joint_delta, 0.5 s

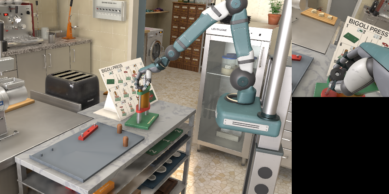R joints -2 7 132 -1 34, 540 47 212, 15 34 -93, 91 -42 0, 24, tips 15 26 124, 25 65 126, 5 64 125. Torso joints 708. Base. Camera 110 1444 670, 26 -91 -33, -95 -29 6

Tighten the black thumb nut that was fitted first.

R501499499500498514t501495500i500508499m501510500 B500500500
